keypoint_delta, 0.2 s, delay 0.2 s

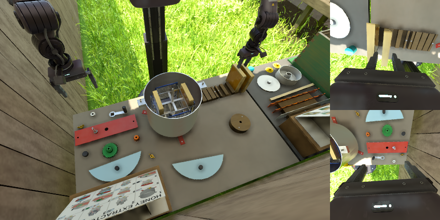R -348 515 421, 0 100 0, -93 0 -38, 110. L 472 736 782, -1 100 0, -94 -1 -34, 39. Base. Camera 945, -1 85 53, 100 1 0

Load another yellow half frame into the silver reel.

R500500500500499501500500501 L496518499503501502503500501 B500500500
